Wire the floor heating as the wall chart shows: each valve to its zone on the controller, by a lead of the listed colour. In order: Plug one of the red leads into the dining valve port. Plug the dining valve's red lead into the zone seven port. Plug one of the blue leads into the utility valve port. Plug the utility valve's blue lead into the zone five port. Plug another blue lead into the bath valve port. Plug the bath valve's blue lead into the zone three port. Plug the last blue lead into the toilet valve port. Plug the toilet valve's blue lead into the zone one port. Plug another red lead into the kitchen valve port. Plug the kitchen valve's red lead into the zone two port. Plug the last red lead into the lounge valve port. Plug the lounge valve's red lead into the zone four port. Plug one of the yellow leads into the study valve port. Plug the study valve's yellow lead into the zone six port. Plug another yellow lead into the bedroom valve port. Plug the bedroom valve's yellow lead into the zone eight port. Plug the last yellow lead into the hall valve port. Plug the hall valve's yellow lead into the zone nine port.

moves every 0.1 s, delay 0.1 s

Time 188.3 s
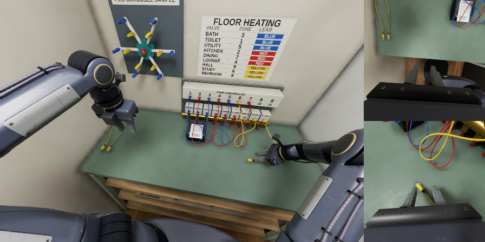C543 R601663356452580537562500579040e597559290 L452586333503599515598500482033e411541258

R492505498500482500500
R492505498500482500500
R493506498500482500500
R494509497500484500500
R495515498500489500500
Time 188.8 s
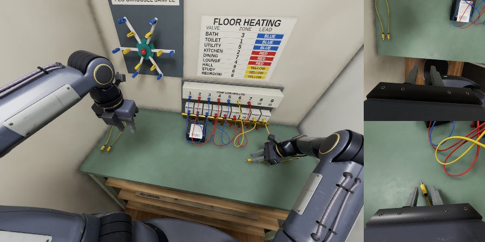C543 R597666356443580519532500595032e599566296 L452586333503599515598500482033e411541258

R498517499500495500468e500514510
R499512499
hold
hold
hold
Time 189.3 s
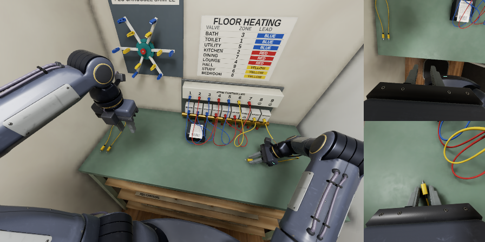C543 R596672355441580513522500597018e599571300 L452586333503599515598500482033e411541258

hold
R500497499
R502484499500502500500
R504469500500505500500
R506454502500508500500
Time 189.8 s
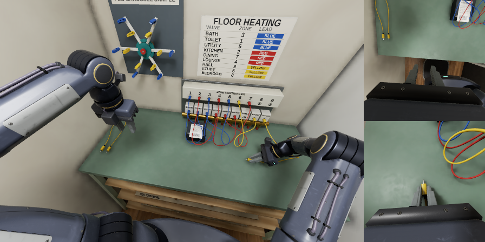C543 R596670355441580514523500597012e599570299 L452586333503599515598500482033e411541258

R507446506500512500500
R507443516500520500500e485469481
R507447526500527500500
R506457534500531500500
R508465538500535500500
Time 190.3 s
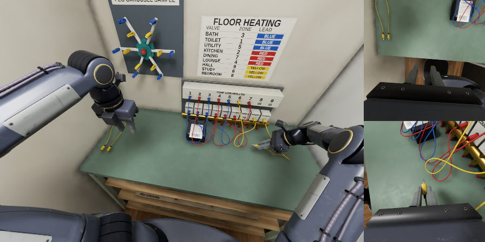C543 R600644362448580530551500586012e593555289 L452586333503599515598500482033e411541258

R509471538501536500500
R511472537501537500500
R512473535501538500500
R513474532500536500500e467494511
R514475531500536500500
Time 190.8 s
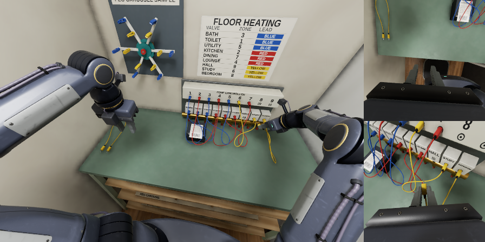C543 R605628382478580556593500536012e582548288 L452586333503599515598500482033e411541258

R514477531500534500500
R513485533500526499500
R511494535500517499500
R509502533501509500500
R507505528
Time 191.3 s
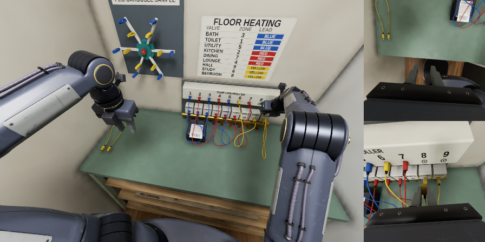C543 R612619400509580559599500486012e567553300 L453586333503599515598500482033e411541258

R504503520
R503501514
R501499506
R500499502
hold
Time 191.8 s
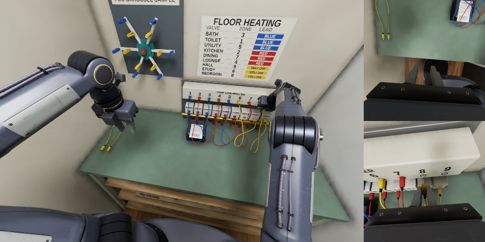C543 R614621410510580559599500483012e569562308 L452586333503599515598500482033e411541258

hold
hold
hold
R501500501
R502500504
